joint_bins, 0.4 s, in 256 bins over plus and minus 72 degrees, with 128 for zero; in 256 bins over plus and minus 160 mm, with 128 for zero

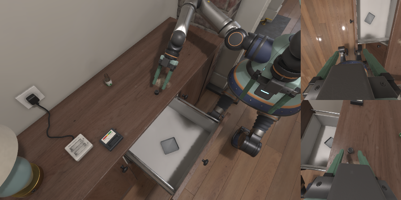R joints 37 113 -38 126 -90 43 -155, 418 -422 273, 64 3 -76, 5 -100 0, 46. L joints 141 -6 -113 53 146 -102 54, 409 -35 464, 0 0 -100, 0 -100 0, 80. Torso joints 145. Camera 842 -100 932, -41 -38 -83, -63 78 -4

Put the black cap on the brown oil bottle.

125 120 126 122 126 124 118 145 128 128 128 128 128 128 128 255 128
